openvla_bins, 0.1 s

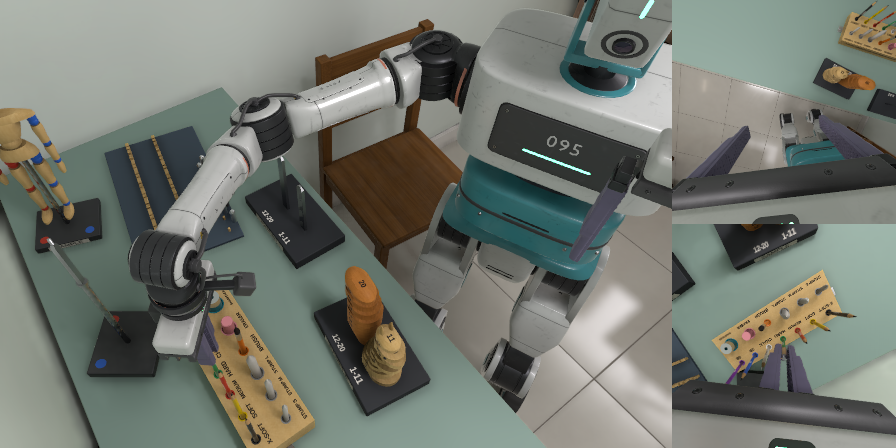R -199 199 787, 0 61 79, -7 79 -61, 11. L 332 54 544, 0 60 80, -86 -41 30, 128. Base. Camera 884, 0 -60 -80

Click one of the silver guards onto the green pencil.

128 125 124 128 128 128 0 128 128 128 128 128 128 255 128 128 128
